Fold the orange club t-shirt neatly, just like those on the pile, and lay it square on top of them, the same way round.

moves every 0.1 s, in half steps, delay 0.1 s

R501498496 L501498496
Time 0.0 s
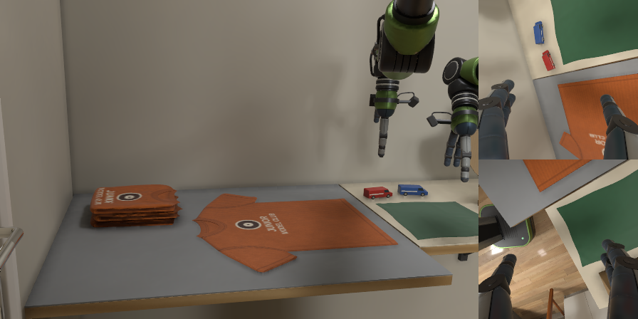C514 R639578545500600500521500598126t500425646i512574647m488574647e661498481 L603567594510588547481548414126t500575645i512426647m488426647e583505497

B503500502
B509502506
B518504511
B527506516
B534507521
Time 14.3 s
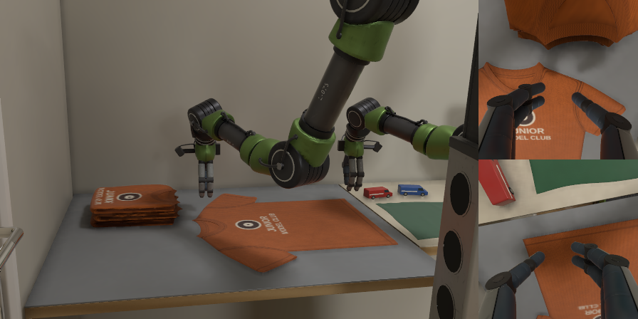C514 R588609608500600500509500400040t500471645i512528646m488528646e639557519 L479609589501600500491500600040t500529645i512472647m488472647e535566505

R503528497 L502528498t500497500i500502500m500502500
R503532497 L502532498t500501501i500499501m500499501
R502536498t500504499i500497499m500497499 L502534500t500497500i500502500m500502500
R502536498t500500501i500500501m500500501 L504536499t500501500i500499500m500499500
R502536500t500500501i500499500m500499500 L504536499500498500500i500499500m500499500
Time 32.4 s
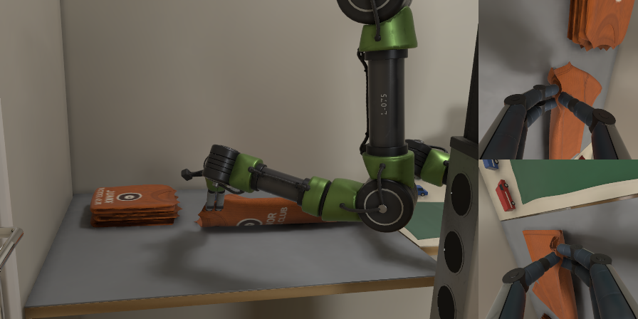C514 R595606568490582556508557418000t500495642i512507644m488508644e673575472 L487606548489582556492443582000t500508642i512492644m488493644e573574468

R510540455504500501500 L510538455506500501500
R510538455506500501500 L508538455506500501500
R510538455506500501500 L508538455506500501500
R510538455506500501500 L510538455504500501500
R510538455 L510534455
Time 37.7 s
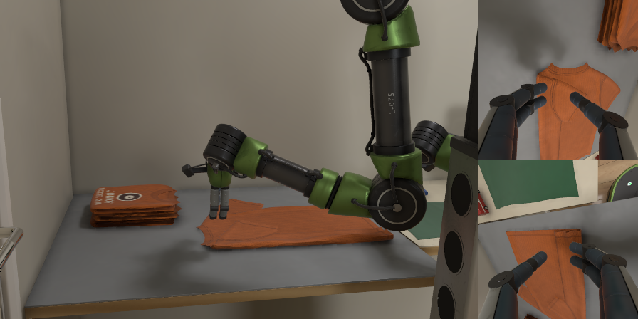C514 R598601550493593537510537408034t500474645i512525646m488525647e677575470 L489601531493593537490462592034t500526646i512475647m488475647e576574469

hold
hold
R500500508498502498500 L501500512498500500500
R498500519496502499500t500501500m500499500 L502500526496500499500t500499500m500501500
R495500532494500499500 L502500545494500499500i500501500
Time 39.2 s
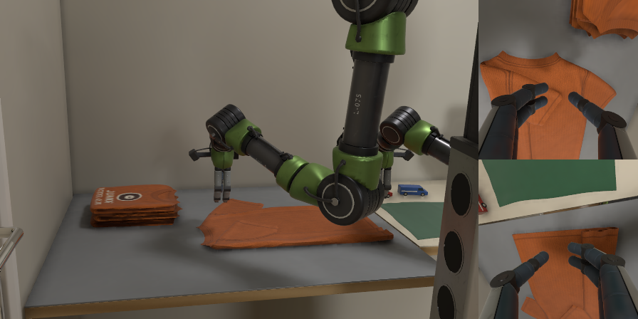C514 R595603573496598521511521403028t500477645i512523646m488522646e659574485 L491602563496598521489479597029t500523645i512477646m488477646e555575478

R493508557489500498500t500501500i500500501m500499500 L510504588489500498500t500501500i500499500m500499500
R493508557489500498500t500499500i500499500 L510506588489500498500t500501500i500500501m500500501
R493510557489500498500t500499500 L510508588489500498500t500501500m500500501
R493514557489500498500 L511512586489500498500i500501500m500501500
R494518557489500498500 L513518585489500498500
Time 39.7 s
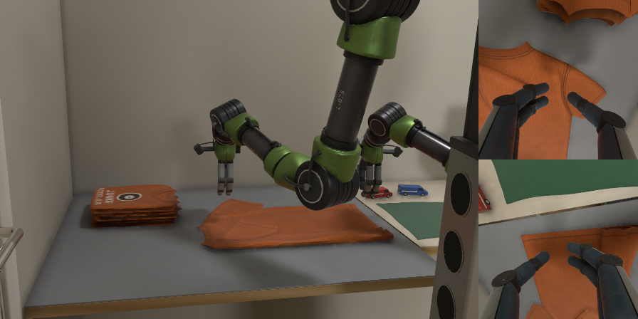C514 R593605585498599513511513401027t500478646i512521647m488521647e651570496 L492604583497599512489488599028t500523645i512478647m488478647e546572492

R494522555489500498500 L515524585489500498500
R494524555489500498500t500501500i500499500m500499500 L515528585489500498500t500501501
R494528553489500498500 L517530582489500498500t500498499i500503499m500503499
R494532553489500498500 L516532580491500498500t500499500i500501500m500501500
R492532547489500498500 L515532575492500500500t500497500i500502500m500502500
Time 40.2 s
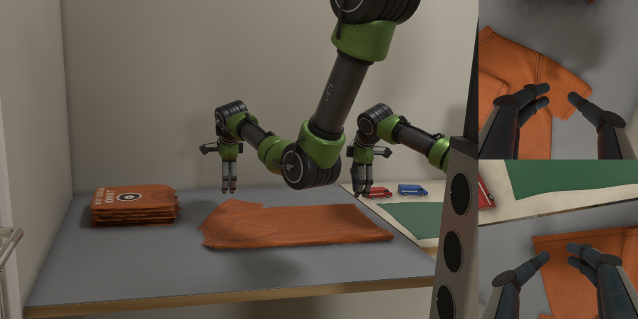C514 R591610597500600504511504401025t500478645i512521647m488521647e645565508 L495610601499600503489497599026t500523645i512479646m488480646e540567507

R493528543492500500500 L515530566494500499500t500499501i500500501m500500501
R495522534494500499500 L512524553496500499500t500498500i500502500m500502500
R499516525 L511518539496500499500t500501500i500499500m500499500
R501510512498500500500 L507510523t500501500i500499500
Li500499500
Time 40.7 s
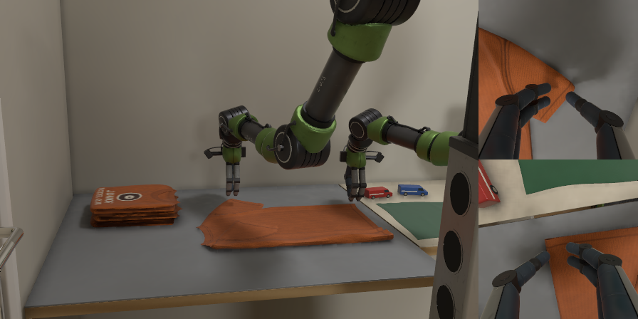C514 R590617607501600497511497401025t500479645i512520647m488521647e640558519 L498617615500600497489503599023t500521645i512480646m488481647e537559521

hold
hold
hold
hold
R502502498 L502502498
R502506498 L502506498
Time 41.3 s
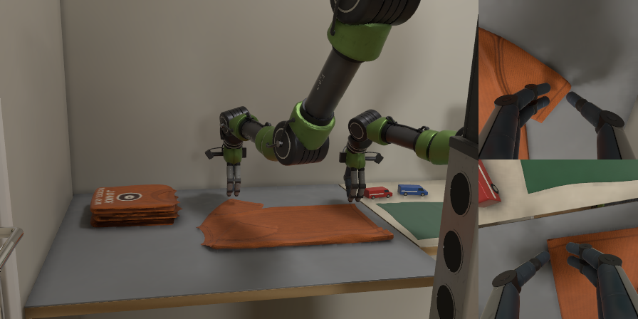C514 R590617607500600497511497401025t500479645i512520647m488521647e640558519 L498617616500600497489503599024t500521645i512480647m488480647e537559522

R502512498 L503510495
R501516496 L503514495
R503520495 L503520495
R503522495 L503522495502500500500
R503522495 L503520497
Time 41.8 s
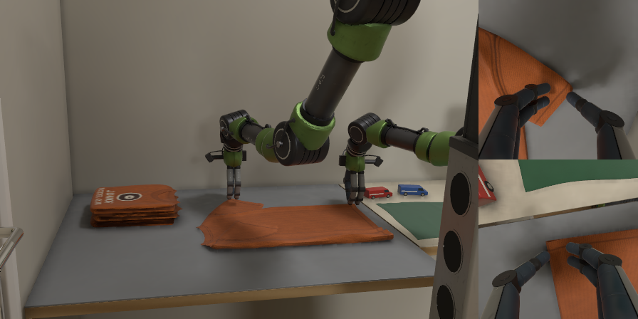C514 R590621607500600497511497401025t500479645i512520647m488521647e640558519 L498621616500600497489503599024t500521645i512480647m488480647e537559521

R503520495 L503520495
R501516496 L503514497
R501512496 L503510497
L503506497
hold
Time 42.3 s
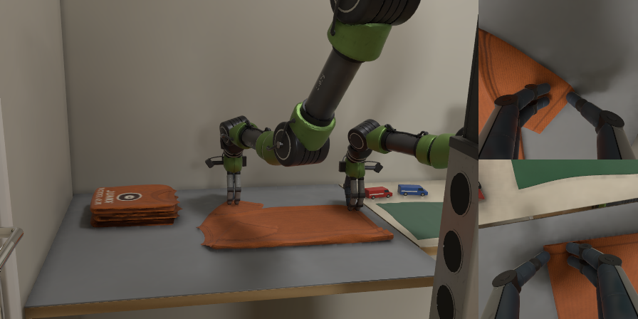C514 R590624606500600497511497401024t500479645i512520647m488521647e640558519 L498624616500600498489502599024t500521645i512480647m488480647e537559521

R502504498
hold
Lt500501501
hold
Rt500502500i500499500m500499500 L503506495t500499500i500502500m500502500
R503504495t500506498i500496499m500496499 Lt500495499i500505499m500505499
Rt500511496i500492498m500492498 L505506493t500489496i500509497m500509497
R503504493t500515494i500488496m500488496 L504504491t500485494i500512496m500512496
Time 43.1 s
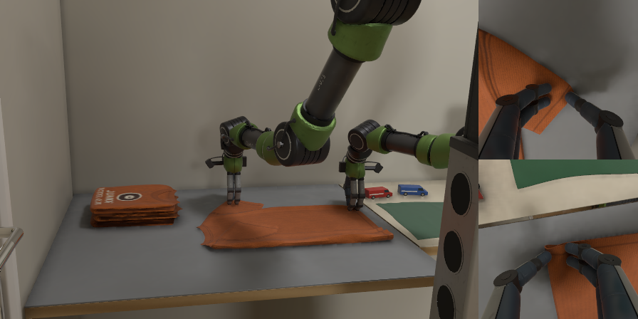C514 R590624606500600497511497401015t500485644i512516645m488517645e640558519 L498624615500600498489502599014t500515644i512484645m488484645e537559521

R503502493t500515494i500488496m500487496 Lt500486494i500512496m500512496
R503500493 L503500493t500492497i500508498
R505498493t500506498i500494499 L503498493t500496499i500505499m500505499
R505498493t500504499i500495499m500495499 L502498491t500498501i500503500m500503500
R503500493t500507498i500494498m500493498 Lt500497500i500504499m500504499
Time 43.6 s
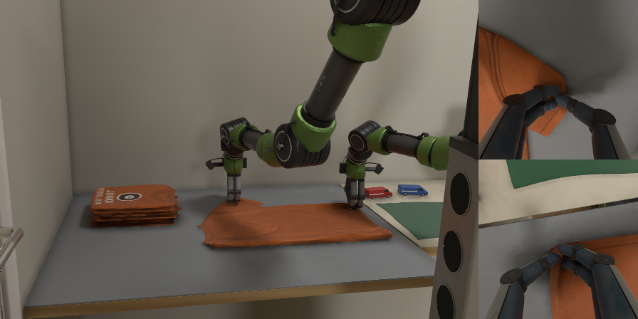C514 R590625605500600497511497401000t500493641i512508644m488509644e640559517 L499625614501600498489502599000t500505640i512493643m488493643e538560520

R503500493i500494498 L503500493i500504499m500503499
R503500493t500510496i500491497m500491497 L503500493t500496499i500505499m500504499
R503500493 L505500493
R503500493t500513493i500489495m500488495 L505500493t500492497i500507498m500507498
R503500493 L505500493i500507497
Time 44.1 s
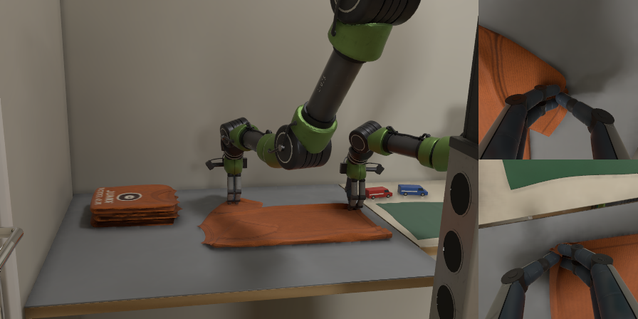C514 R590625604500600497511497401000t500493642i512507644m488508644e641560517 L499625613500600498489502599000t500505641i512494644m488495644e538561519

R503500493t500515492i500487495m500487494 L503500493t500487493i500512495m500511495
R503500493t500516492 L503500493t500486492i500513494m500512495
L503500493t500486492i500513494
R503500495i500487494m500487494
Rm500486494 Li500513494
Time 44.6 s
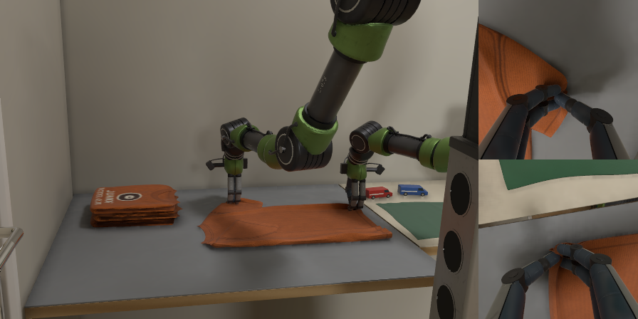C514 R590625603500600497511497401000t500494642i512507644m488508644e641560516 L499625612500600498489502599000t500503641i512495644m488498643e538561518

Rt500516491
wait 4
R502498498 L502494498
R502496498502502500500 L503486495502500502500
R502494498 L503480495t500486493
R503492497 L503476495m500510495
R503490497502500502500 L503474495502500500500t500486492
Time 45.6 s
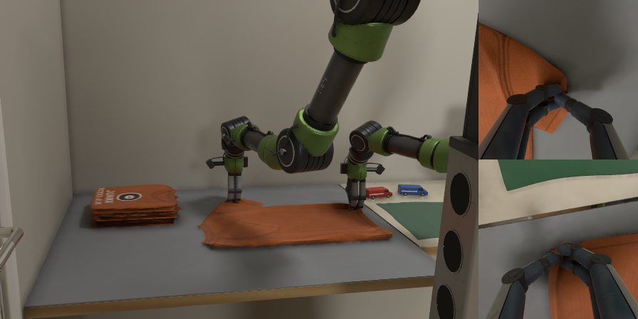C514 R590624603501600498510498401000t500494642i512507644m488507644e641560515 L499622612500600499489501599000t500503641i512495644m488498643e539562517

R503490497 L501474496t500485492i500514493m500511494
R502490498504500501500 L501476496502500500500
R502492498 L501476496502500502500
hold
hold
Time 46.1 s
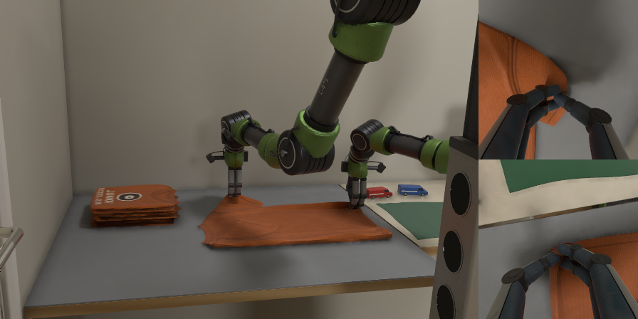C514 R590623603500600500510500401000t500494642i512506644m488507644e642561514 L499618611500600500489500599000t500502641i512495644m488498643e539563516

Li500515493
hold
Lm500512494
L502496498
hold
Lt500485491
R503496497
hold
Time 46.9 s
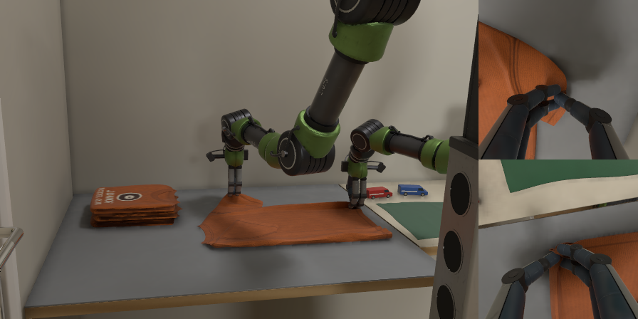C514 R590623603500600500510500401000t500494642i512506644m488507644e642561514 L499618611500600500489500599000t500502641i512495645m488498643e539563515

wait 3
L502498500
Lt500491495i500510495m500506497
Lt500502501i500500499m500497501
L502498500t500511504i500492502m500490503
Lt500514504i500489502m500488502
